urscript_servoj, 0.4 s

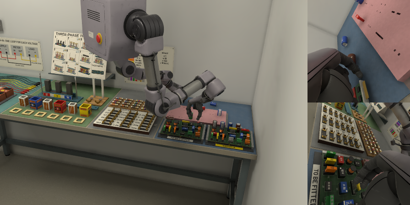R joints 5 1 104 40 -109 -83, 385 -172 112, -1 0 -100, -12 99 1, 37, tips 15 20 124, 23 73 125, 5 73 125, -11 40 66, -27 38 60. L joints 20 -2 57 23 -36 -67, 602 221 1, 32 23 -92, -68 73 -6, 37, tips 15 -11 124, 24 -81 126, 5 -44 74, -11 -40 66, -27 -37 60. Torso joints 608. Base. Camera -618 -1195 844, 53 74 -42, 82 -57 3
servoj([0.0855, 0.0125, 1.8110, 0.7029, -1.9065, -1.4524]) # right
rq_move(156) # right
set_thumb([0.015, 0.020, 0.124]) # right
set_index([0.023, 0.073, 0.125]) # right
set_middle([0.005, 0.073, 0.125]) # right
set_ring([-0.011, 0.040, 0.066]) # right
set_little([-0.027, 0.038, 0.060]) # right
servoj([0.3565, -0.0337, 0.9945, 0.3929, -0.6326, -1.1743]) # left
rq_move(158) # left
set_thumb([0.015, -0.011, 0.124]) # left
set_index([0.024, -0.081, 0.126]) # left
set_middle([0.005, -0.044, 0.074]) # left
set_ring([-0.011, -0.040, 0.066]) # left
set_little([-0.027, -0.037, 0.060]) # left
set_torso([0.608])
set_base([0.000, 0.000, 0.0000])

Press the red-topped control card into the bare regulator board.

set_ring([-0.012, 0.040, 0.066]) # right
set_little([-0.027, 0.038, 0.059]) # right
servoj([0.3552, -0.0338, 0.9953, 0.3936, -0.6328, -1.1747]) # left
rq_move(179) # left
set_thumb([0.015, -0.016, 0.124]) # left
set_index([0.023, -0.075, 0.126]) # left
set_middle([0.005, -0.043, 0.075]) # left
set_ring([-0.011, -0.039, 0.066]) # left
